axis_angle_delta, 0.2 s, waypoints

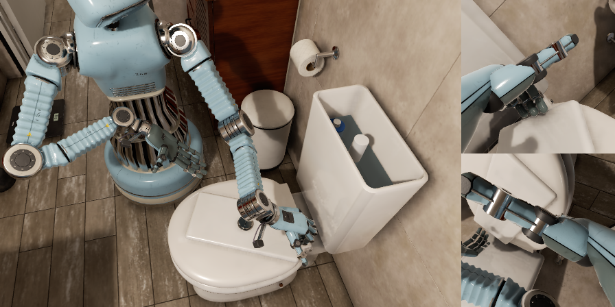R 420 165 217, 38 85 38, 15 34 -93, 108, tips 123 34 39, 30 204 87, 4 217 92, -19 206 87, -43 176 76. L 712 407 64, -3 -15 -99, -17 -97 15, 5, tips 112 -93 55, 25 -110 127, 7 -118 127, -11 -125 123, -30 -152 106. Camera 1095 115 1083, -59 14 -80, 23 97 1

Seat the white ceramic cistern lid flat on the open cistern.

right position: 0.0 0.0 0.0; rotation: -0.25 -0.85 0.46 0.5; thumb: 0.0 0.1 0.0; middle: 0.0 0.0 0.0; ring: 0.0 0.0 0.0; little: 0.0 0.0 0.0
left position: 0.0 0.0 -1.0; gripper: 0.6; thumb: 0.0 0.0 0.0; index: 0.0 0.0 0.1; middle: 0.0 0.0 0.0; ring: 0.0 -0.1 0.0; little: 0.2 -0.2 -0.1
